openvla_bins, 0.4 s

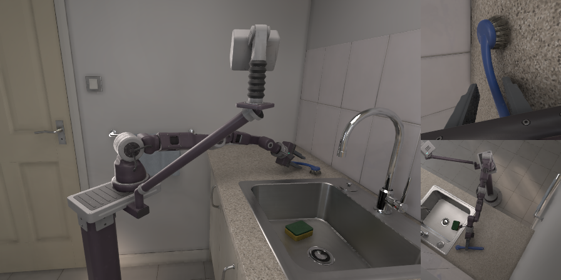R 448 111 1176, 78 37 51, -37 92 -11, 40. Camera 1359, 2 -96 -27

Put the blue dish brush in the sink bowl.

129 128 127 128 129 127 81
